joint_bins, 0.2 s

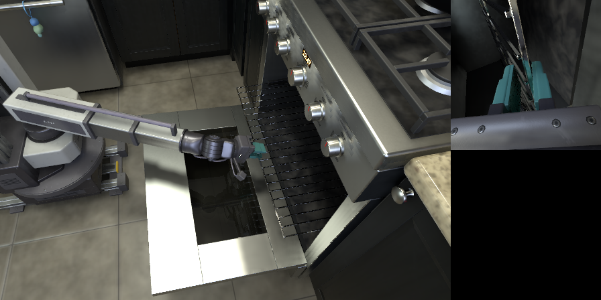R joints 27 142 142 48 -35 37, 832 -303 417, 92 1 -38, -38 0 -92, 18. Torso joints 19. Base. Camera 588 -881 1304, 11 56 -82, 98 -20 0

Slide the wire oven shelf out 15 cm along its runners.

128 128 128 127 127 129 159 128 128 128 128
